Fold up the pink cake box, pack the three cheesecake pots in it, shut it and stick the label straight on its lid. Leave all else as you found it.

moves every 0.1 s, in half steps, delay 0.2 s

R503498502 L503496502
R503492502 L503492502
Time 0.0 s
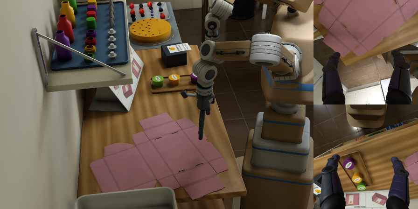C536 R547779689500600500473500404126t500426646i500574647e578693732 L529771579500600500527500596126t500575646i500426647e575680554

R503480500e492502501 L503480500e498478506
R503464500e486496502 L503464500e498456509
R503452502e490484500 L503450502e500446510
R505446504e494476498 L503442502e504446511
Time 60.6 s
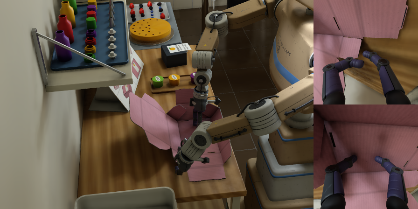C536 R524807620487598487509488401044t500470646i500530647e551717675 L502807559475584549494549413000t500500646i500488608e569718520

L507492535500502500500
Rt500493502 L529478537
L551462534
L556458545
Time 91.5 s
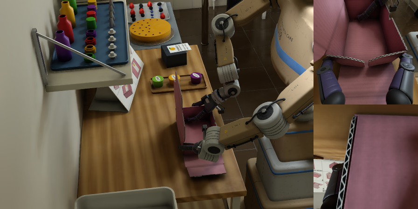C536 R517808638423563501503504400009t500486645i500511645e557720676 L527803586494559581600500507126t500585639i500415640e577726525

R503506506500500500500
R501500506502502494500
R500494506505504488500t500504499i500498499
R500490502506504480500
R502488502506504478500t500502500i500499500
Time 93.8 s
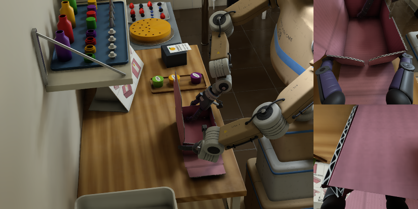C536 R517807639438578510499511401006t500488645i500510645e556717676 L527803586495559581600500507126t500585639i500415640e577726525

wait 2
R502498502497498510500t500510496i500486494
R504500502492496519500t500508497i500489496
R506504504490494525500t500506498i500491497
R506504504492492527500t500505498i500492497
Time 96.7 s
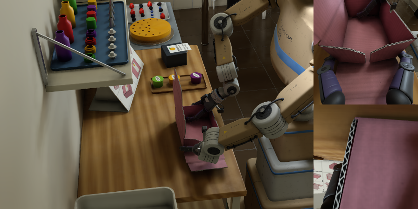C536 R517808639423563499504503400005t500487646i500508644e556719679 L527805586495559581600500507126t500586639i500422643e576727527

L504504500t500496502i500501501
R504494500 L504502502t500497501i500499500
Lt500498501i500499500
Rt500510496i500495498 Lt500499501i500499500
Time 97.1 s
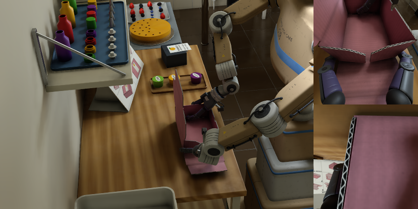C536 R517807639424564498504503400005t500486646i500507644e556718679 L527807586494559581600500507126t500586639i500421643e576728529

Rt500507497i500499500 Lt500499500i500499499
Rt500506498i500501501 Lt500499500
Li500499499
R502498502i500499500 L504498502502500500500t500499501
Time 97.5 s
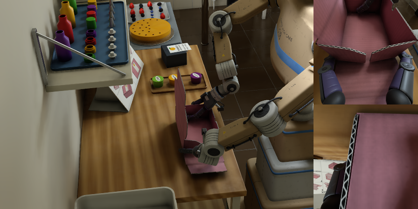C536 R517806639423564497505502400005t500486646i500508644e556718680 L527807586495559581600500507126t500587639i500418642e576728529

R502502504498496502500t500505498i500497499 L504500502504500500500t500496502i500505502
R502504504500494504500 L506502502506498500500t500493504i500511505
R504508504500496504500i500496498 L504502502508498501500
R504510504t500506497i500495497 L504504502508500501500i500508503
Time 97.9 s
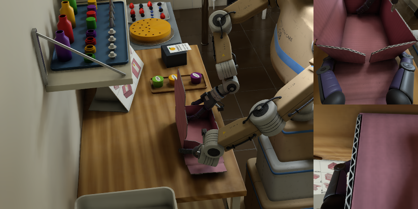C536 R517807639423564496506501400006t500487646i500510646e555717679 L527808586495557582600500506126t500586639i500418641e576728531

R503514506498498506500t500507497i500494497 L502502504506500500500t500495503i500504502
R503514506t500509496i500493497e506510497 L502500504506500500500t500496502i500502501
Ri500492497e506510499 Lt500497501i500499500
Rt500510496i500491497 Lt500498501i500499500
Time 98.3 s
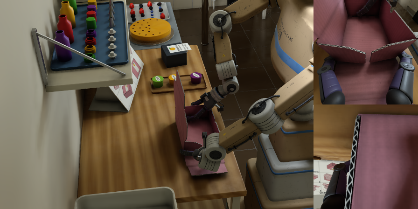C536 R517807639423564496507502400005t500487646i500509644e555717679 L527809585495552585600499507126t500586639i500420642e576730536

Ri500491496 Lt500499501i500499500
hold
hold
Lt500499500
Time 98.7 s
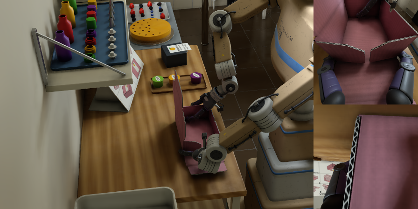C536 R517808639424565496507502400005t500487646i500508645e556718681 L527809586495551586600499507126t500586639i500417641e576731539

R506510504 Li500500499
R506514504
R506514504
Lt500497502i500503502
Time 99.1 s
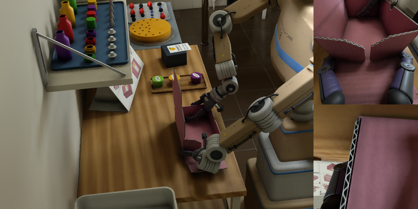C536 R517808639424565496507502400004t500487646i500508644e556718680 L527809586494551586600500507126t500587638i500418641e576731538

Lt500494503i500508504
Lt500491505i500514506
Lt500492504i500511504
Lt500494503i500507503
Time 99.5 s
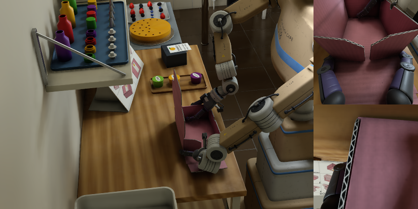C536 R517808639424564496507502400004t500487646i500508644e556718680 L527809586494551586600499507126t500586639i500419642e576731539

Lt500496502i500503501
R506510504 Lt500498501i500502501
R506506504497496508500 Lt500499500i500501500
R506502504498496506500 L504496502t500502499i500499499
R506498504498496504500 Lt500504497i500496497
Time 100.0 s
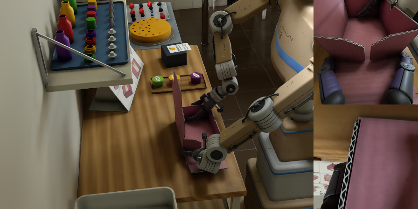C536 R517808639424565496507502400004t500487646i500508644e556718680 L527809586494551586600499507126t500586639i500420642e576731538

R504498502496494502500 Lt500503498i500497498
R504496502496494498500
R504496502494492496500e491484511 L506494502498498500500
R504498502492490497500 L506488504494496500500
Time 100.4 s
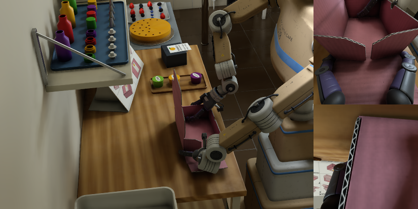C536 R517808639424565495508502400005t500487646i500508644e555717681 L526809586494551586600499507126t500590636i500417640e576731538

R504498502492492499500 L505482506494498500500i500499500
L505480506494498501500t500498501
R502498500498496502500 L503482506494498501500
hold
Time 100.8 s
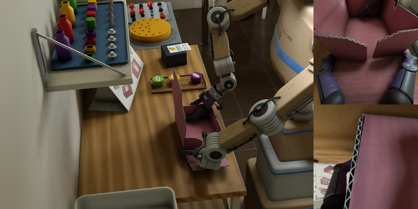C536 R517808640427567490511498401005t500487646i500508644e554714683 L527808586493554584600499509126t500592635i500416640e576730532

Lt500498501
R504498500
Lt500497501
L506490504
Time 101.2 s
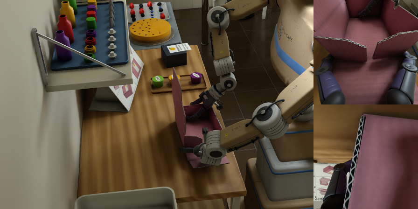C536 R517808640427567490512498401005t500487646i500508644e554714683 L527806587492556583600500510126t500591635i500416640e578729528

L507478507498500500500
L507468507496500500500t500498502
L509466507494500500500
Rt500509496i500493497 L507472507
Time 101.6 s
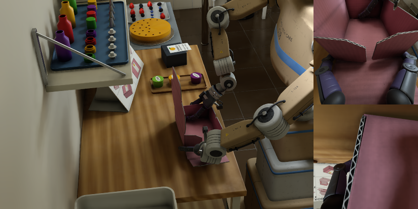C536 R517808640427567489513498401005t500487646i500508644e553714683 L527804587492556582600500510126t500589635i500416640e579729526

Rt500510496i500491496
Rt500508496i500493497 L504494502t500500501
Rt500505498i500497499 Lt500501500
Rt500504499i500499500 Li500501500
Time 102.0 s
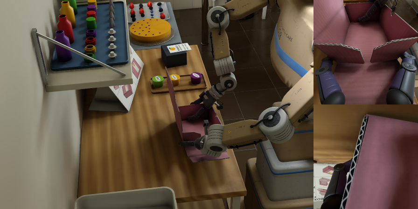C536 R517808640427567489513498401005t500487646i500508644e553714683 L528800588492559580600500510126t500589637i500415640e581728521

Lt500500499
Ri500498499
Rt500504498i500497499 L504498504
hold
hold
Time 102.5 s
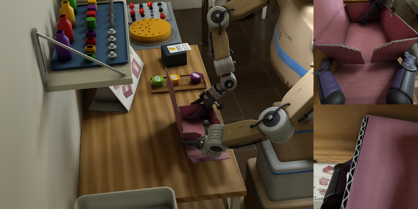C536 R517808640427567489513497401006t500487646i500509645e553714683 L528800588492559581600500510126t500590636i500416639e581728521

L504496502
hold
Lt500496504i500495498
Lt500501500i500497499
Lt500498501i500503502
Lt500495502i500510505
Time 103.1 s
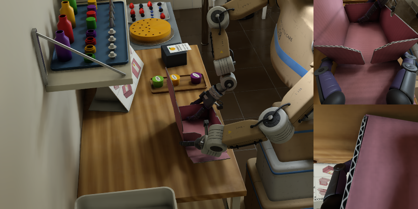C536 R517808640427567489513497401006t500487646i500509645e553714683 L528800588492559581600500510126t500590636i500415639e581728521

Lt500491505i500514507
hold
hold
Li500510504
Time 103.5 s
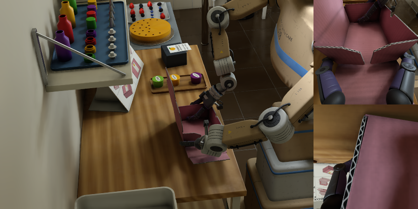C536 R517808640427567489513498401006t500487646i500509645e553714683 L528800588492559581600500510126t500588637i500417640e581728521

hold
hold
L504498502
L502504502
L500510500
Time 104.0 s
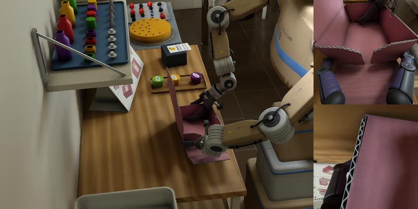C536 R517808640427567489513498401006t500487646i500509645e553714683 L528800588492559581600500510126t500588637i500418641e581728521

L500512500
L500512500
R502498502i500497499 L498512500
Rt500507498i500495498 L498514500
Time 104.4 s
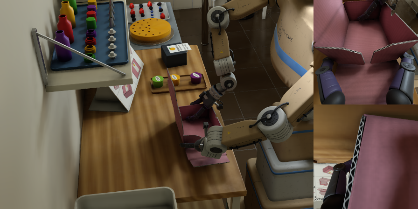C536 R517808640427567489513498401006t500486646i500509645e553714683 L528802588492558581600500510126t500588637i500418641e580728523

Rt500508497i500494497 L500514502t500491504i500507503
Rt500510497i500493497 L500512500
Rt500511496i500492497
Rt500512495i500492496
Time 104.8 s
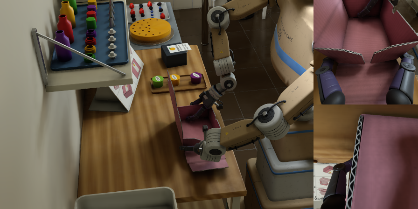C536 R517808640427567490512498401007t500485647i500508645e554714683 L527806587493558581600500509126t500588637i500418641e578729527

Rt500511495
hold
Lt500494504i500506503
R504498500498498500500e499500508 Lt500498501i500502501
R502498500498498498500e499502514 Lt500501499i500499499
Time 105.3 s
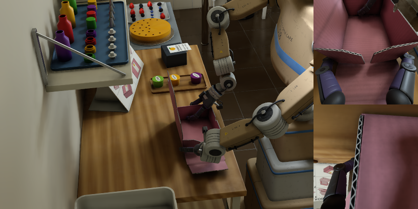C536 R517808640427568490512498401005t500486646i500507644e554714683 L527807587493558581600500509126t500588637i500418641e578729528

R502498500498498496500e499500514 L502496502t500503497i500496497
R504496500498498496500e499498512 L504496500t500503497i500496497
Rt500508497i500493498e500498506 L505492490502500500500
Rt500504498i500497499 L506490478
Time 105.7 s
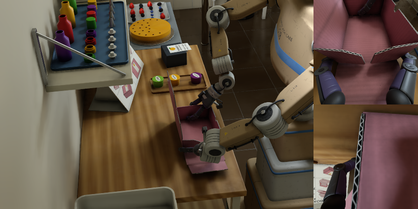C536 R517808640430570490512498401005t500487646i500508644e554715686 L527807587492559581600500510126t500591635i500416639e578729528

R502498500500500500500t500503499i500498499 L507488468504500500500i500496498
Ri500497499 L509486465506500500500t500501500i500495498
L509486467506500500500i500495497
L508490475
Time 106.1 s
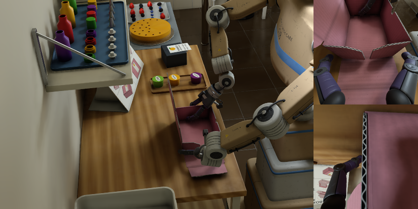C536 R517808640430571490512498401006t500487646i500509645e554715687 L527805582492557582600500510126t500592633i500412637e578728526

L507492489502500500500i500498499
L504494498
hold
hold
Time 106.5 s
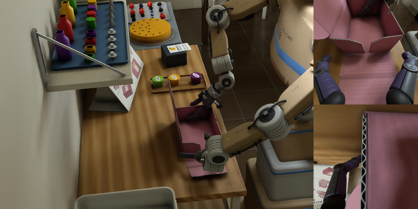C536 R517808640430571490512498401006t500487646i500509645e554715687 L528804577492554584600500510126t500593633i500408634e578727524

hold
hold
hold
L506494502
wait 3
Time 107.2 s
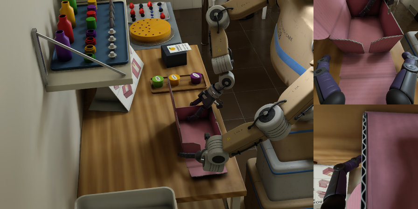C536 R517808640430571490512498401006t500487646i500509645e554715687 L528804577492554584600500510126t500593633i500407634e579727524

Lt500489509i500511508
Lt500488509
Lt500487509i500512508
L504498502t500487506i500514507
Lt500489504i500514505
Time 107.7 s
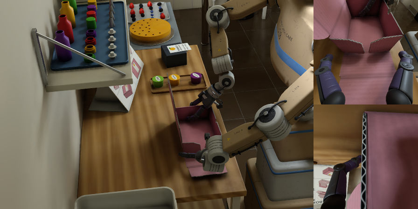C536 R517808640430571490512498401006t500487646i500509645e554715687 L528804577492554584600500510126t500585640i500414640e579727523

Lt500492502i500512503
Li500507501
Lt500497500i500505500
Lt500496500i500504500
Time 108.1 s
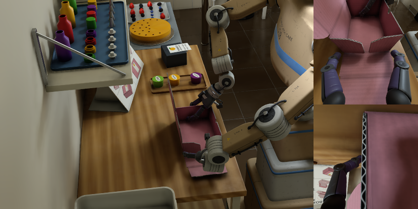C536 R517808640430571490512498401006t500487646i500509645e554715687 L528804577492554584600500510125t500571646i500430646e579727524

Lt500497500
Lt500497500
Lt500498501i500507502
Lt500499500i500500499
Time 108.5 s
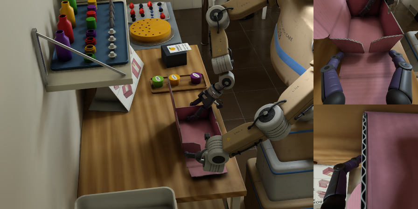C536 R517808640430571490512498401006t500487646i500509645e554715687 L528804577492554584600500510114t500566646i500436647e579727524

Lt500497501i500507501
Lt500500499i500497499
hold
hold
hold
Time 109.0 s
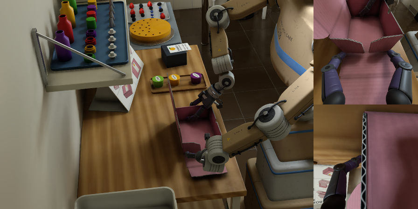C536 R517808640430571490512498401006t500487646i500509645e554715687 L528804577492554584600500510108t500564647i500439647e579727524

L504498502
hold
hold
L504496502
L504500502
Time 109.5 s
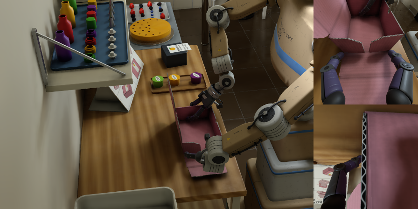C536 R517808640430571490512498401006t500487646i500509645e554715687 L528804577492554584600500510112t500565646i500436647e578727524

L504506502
L504512502502500500500
L504512502
L504512502
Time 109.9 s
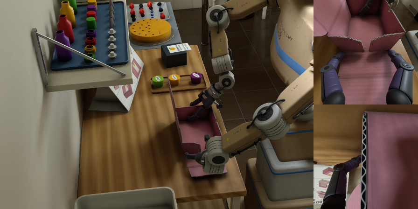C536 R517808640430571490512498401006t500487646i500509645e554715687 L528806577492554584600500510112t500565646i500436647e578728526

L504512502
L504508502500500500500
hold
Ri500495498
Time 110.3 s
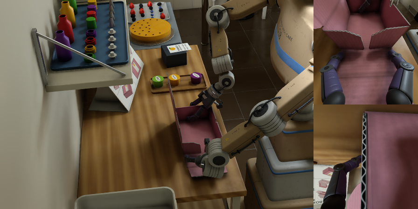C536 R517808640430571490512498401006t500487646i500509645e554715687 L528809577492553584600500509112t500565646i500436646e577730532

Li500499500
hold
R502498502500500502500
R502498502499500508500 L506502502
R502498502499500510500
R502498502501500512500 Li500498500
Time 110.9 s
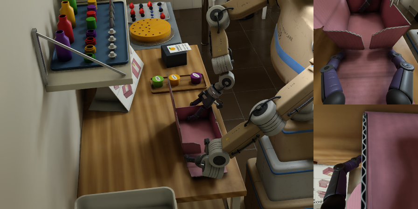C536 R517808640430570490512498401006t500487646i500509645e554715687 L528809577492553585600500509112t500565646i500437647e577730533

R504502502501500512500t500505498i500493497
R504506500499500512500t500506498i500492497 Lt500499500
R504508500499500512500t500507498i500490496 Li500497500
R504512502t500509497i500491497 Lt500498501
